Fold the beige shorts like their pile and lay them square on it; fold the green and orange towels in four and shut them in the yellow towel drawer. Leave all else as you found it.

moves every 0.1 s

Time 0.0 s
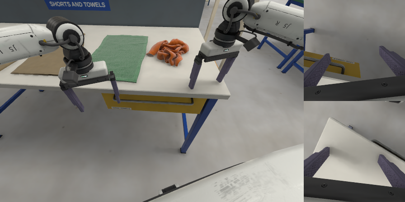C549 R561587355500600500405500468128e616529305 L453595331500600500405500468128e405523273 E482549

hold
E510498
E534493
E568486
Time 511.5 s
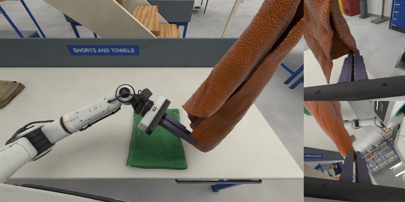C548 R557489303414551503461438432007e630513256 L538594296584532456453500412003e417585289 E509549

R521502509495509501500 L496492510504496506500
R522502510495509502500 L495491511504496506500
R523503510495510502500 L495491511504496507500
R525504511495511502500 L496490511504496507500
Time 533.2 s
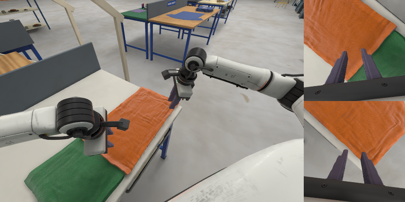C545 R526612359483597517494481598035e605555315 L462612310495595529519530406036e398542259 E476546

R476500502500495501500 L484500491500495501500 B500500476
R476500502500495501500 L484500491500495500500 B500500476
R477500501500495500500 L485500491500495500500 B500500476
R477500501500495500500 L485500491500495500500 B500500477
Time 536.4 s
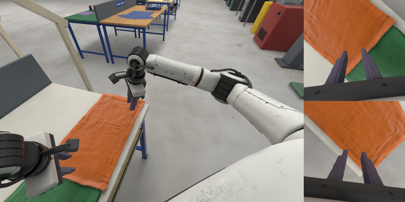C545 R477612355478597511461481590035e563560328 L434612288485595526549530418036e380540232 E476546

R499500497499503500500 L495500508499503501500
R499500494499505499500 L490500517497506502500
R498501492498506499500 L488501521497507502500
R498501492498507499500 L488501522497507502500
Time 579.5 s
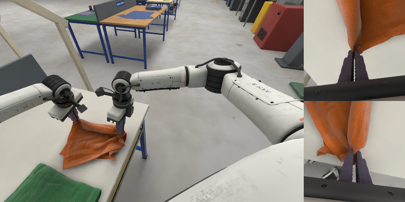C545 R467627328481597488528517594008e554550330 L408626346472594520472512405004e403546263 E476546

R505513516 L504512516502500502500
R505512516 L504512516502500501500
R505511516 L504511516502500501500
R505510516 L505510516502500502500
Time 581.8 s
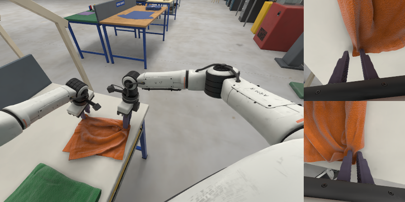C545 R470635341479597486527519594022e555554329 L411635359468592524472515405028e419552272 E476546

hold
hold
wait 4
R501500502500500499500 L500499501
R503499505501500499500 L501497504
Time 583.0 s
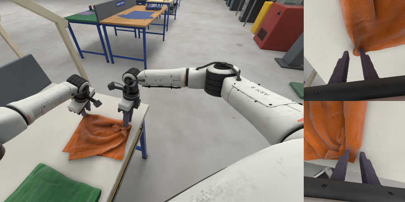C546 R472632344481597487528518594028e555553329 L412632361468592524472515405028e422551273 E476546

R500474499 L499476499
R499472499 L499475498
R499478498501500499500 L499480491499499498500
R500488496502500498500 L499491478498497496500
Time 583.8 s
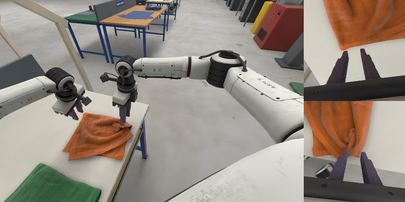C545 R471619341484598491528513595033e555546331 L412621346474595518480513403032e404543264 E476546

R500497494502500497500 L499500468496496494500
R499497494502500497500 L499500468497496494500
R499496494502500497500 L499500468497495495503
R500496494502500497500 L500500467496495495500
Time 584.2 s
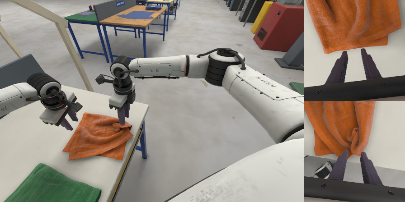C545 R471618338489599494529509595033e553544331 L411621332481597513487510401035e395543255 E476546

R500497494502499498504 L500500467496495494500
R499497494502499498500 L499499468496495494500
R499496494503500497506 L499499468496496495503
R500496495503500497500 L500500468496496495500
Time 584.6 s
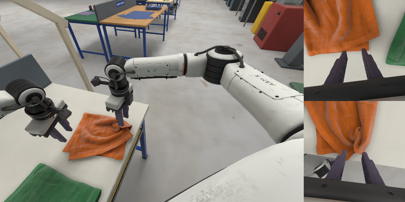C545 R471616336492600498528504596039e551542331 L411620318488599507495506400038e387543246 E476546

R500497495502500498500 L500500467497495495500
R500497494502500498500 L499499467497495495500
R500497495501500498500 L499499475497497496500
L500500489
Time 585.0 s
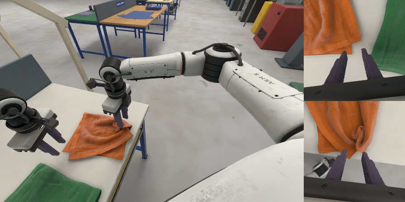C545 R471615333496600501528500596039e549540331 L411620305494600502501503400038e382543236 E476546

R500500500 L501500498499500499503
hold
hold
hold
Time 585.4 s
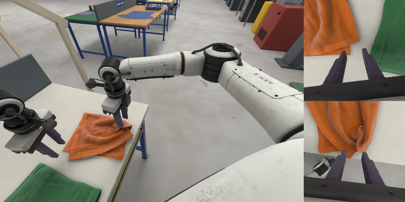C545 R471615333496600501528500596039e549540330 L411620304495600502501502400041e382543236 E476546

hold
R499500490501499499500 L498500503
R498500479501497499503 L495501506501501500500
R497501473502497499500 L494501507502502499500
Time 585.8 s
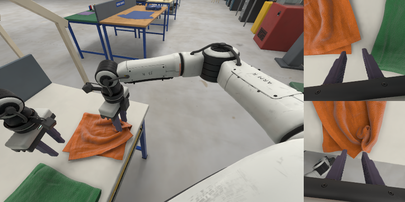C545 R470615327497600502526499597040e548540330 L410620305496600503500503400041e382543236 E476546

R497502472502497499500 L494502507502503499500
R497504470501496499500 L494503507501503499500
R497505470501496498500 L494504508501503499503
R497507470502496498500 L494505508502503499500
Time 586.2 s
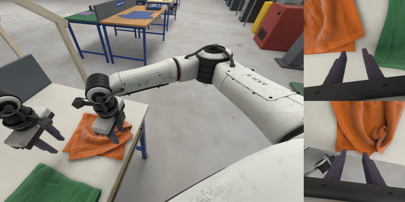C545 R469616314499600505521496598042e543541329 L407622309498600505496505400041e382544236 E476546

R497509471502495498503 L494507507502503499504
R498511475502495498500 L495508506502504498500
R498512480502495498500 L497508506503504498505
R499513486502495498500 L498509504503503499500
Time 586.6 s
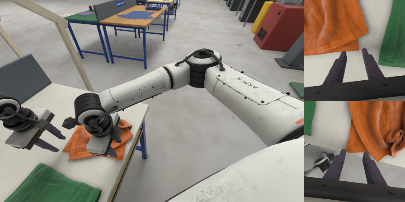C545 R468621304501600508513492599045e537543327 L405625311500600508490508401041e382545235 E476546

R500514492501495499500 L498510502502503499500
R500516497 L499513501
R500519499 L500514500
R500521500500500500500 L500515500
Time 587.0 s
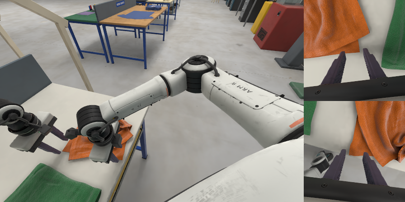C545 R468629303501600509509491599045e535546326 L405631312501600510488510401046e382548235 E476546

R500521500 L500515500
R500521500 L500515500
R500519500 L500514500
R500511500 L500508500
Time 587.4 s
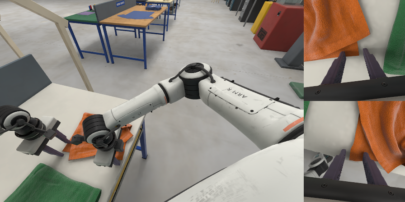C545 R469637303502600509509491599045e535551325 L405637312501600509488509401046e383551236 E476546

hold
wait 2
L500500500
hold
R500502500 L500502500
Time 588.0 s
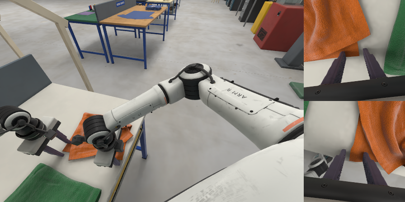C545 R468637303501600509509491599045e534551325 L405637312501600510488510401046e383551236 E476546

R501504501 L500504500
R501504500 L500505500
R501504500 L500505500
L500505500
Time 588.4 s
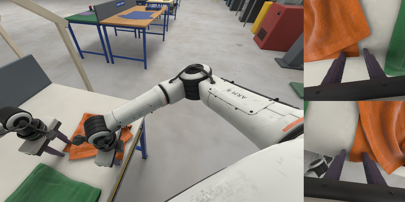C545 R468638303501600509509491599045e535552325 L405638312501600510488510401046e383551236 E476546

R501504501500500499497 L500505500500500500495
R501504502501500499500 L500505501
R501504503502500499492 L500504502501500500490
R501504504 L500504503502500499500
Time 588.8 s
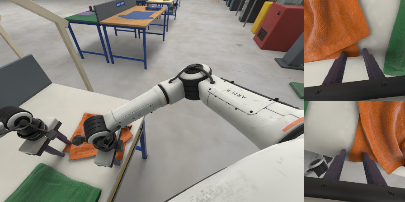C545 R468638303501600509509491599038e534552325 L405638312501600509488509401038e383551237 E476546

R501504505502500499487 L501504506503500499489
R501503508503501499500 L501503507503500500500
R501503508503501499493 L501503507504500500493
R501503508504500499500 L500503505504500499500
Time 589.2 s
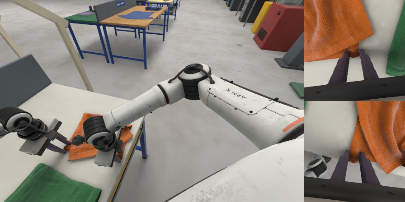C545 R468638304502599511509489599027e534551325 L405638313501599512488512401028e383552236 E476546

R501503507504500499495 L500503505504500499494
R501503507504501499500 L500503506504500500500
R501503507505501499494 L501503505504500500494
R501503508506500499500 L501503506505500499500
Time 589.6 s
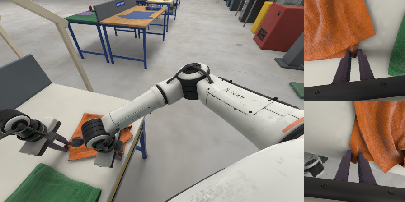C545 R468638305502599516509484598018e533551325 L405638314502599517488517402018e382552235 E476546

R501503507506500499494 L500502505505500499495
R501503507506501499500 L501503506506500499500
R501502505506501499494 L500502505506500499493
R501503506505500499494 L500503505505500499493
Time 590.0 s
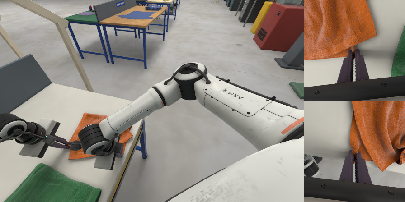C545 R469638307503597524509476597006e531550324 L405638316503597524489524404006e381552231 E476546

R500502504502500500500
hold
R501503503 L500503502
L500504502
hold
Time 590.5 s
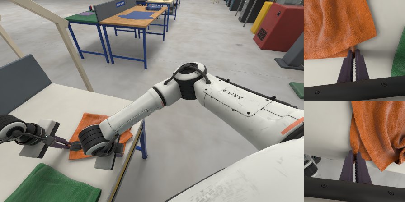C545 R469638307503597524509476597006e530550324 L405638316503597525489525404006e381553231 E476546

L499503502
R500504503
L499504502500500500490
R501503503
hold
L500503502
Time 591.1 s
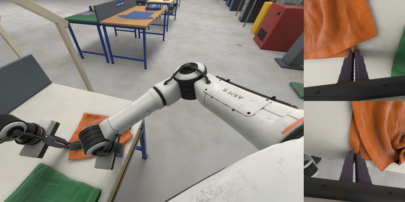C545 R469638307503597524509476597006e531550324 L405638316503597525489525404005e381553231 E476546

hold
hold
L500504502
hold
hold
L500503502
R500504503
hold
L500504502
R501503502
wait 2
L500503502
R500504503
hold
R501503503
L500504502
hold
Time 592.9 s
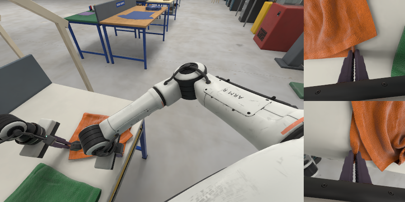C545 R469638307503597524509476597006e531550324 L405638316503597524489525404005e381553231 E476546

hold
hold
L500503502
hold
R501504503
L500504502
hold
R501503502
hold
L500503502
R500504503
hold
R501503503
L500504502
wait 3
L500503502
hold
R501504503
L500504502
hold
hold
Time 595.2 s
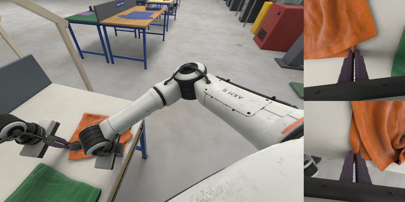C545 R469638307502597524509476597006e531550324 L405638316503597524489525404005e381553231 E476546

R501495504 L500495503
R501486506 L501486505
R499479505500500500490 L501479505
R500477504 L502477504
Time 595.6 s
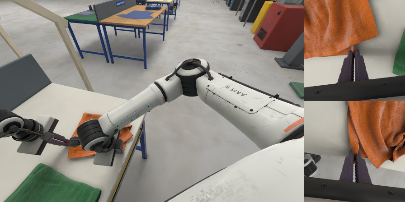C546 R469633309503597524509475597006e532547325 L406633317503597525489525404004e381551231 E476546

R500477504 L501477504
R500477504500501500500 L500477504
R499475504500501501500 L500475505501501501500
R499473504500501502500 L500473507502501502500
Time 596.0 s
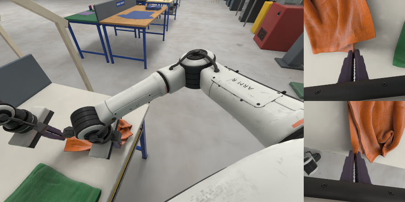C545 R469622311502597524510475596005e534541326 L406622319503597525488526404004e380547231 E476546

R498472504500502502500 L500471508502501502500
R499471504501502502500 L500470508501502501500
R499468504501502503500 L500468508501502502500
R498466504500502503500 L500466509502501502500
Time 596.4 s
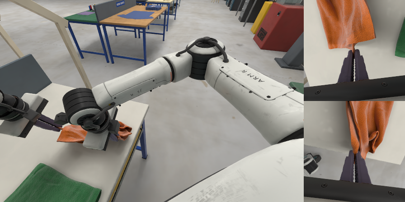C545 R468609312499597525513475596005e536535327 L406609323501596527485527405004e381542233 E476546

R498465505500502503500 L500465509502502502500
R498463505500503503500 L499463509502502502500
R498461504500503503500 L499461509502502502500
R498461502500502503500 L500460508503502502500
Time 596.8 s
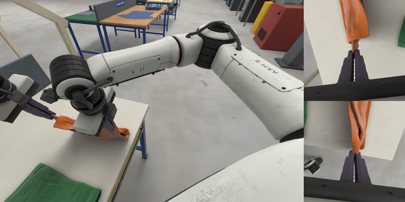C545 R467593314495597525518476596005e539527328 L406593326498595530482529406004e381536236 E476546

R499460502501502503500 L500460505503502502500
R498459501501502503500 L499460502503502502500e501480500
R497458498501502503500 L499458500503502500500
R496458495501502503500 L498458498504501499500
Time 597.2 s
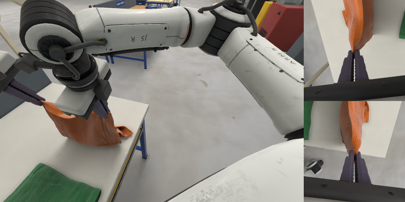C545 R466574314491596526521476595005e540518327 L406574328497594535479533408004e382527236 E476546

R495458493501501503500e498474493 L496458495504501499500
R494459491501501503500e500465489 L495459493504502499500
R494460488502501503500e498466487 L495459491504502498500
R493461487502501503500e496472487 L494461490504502498500
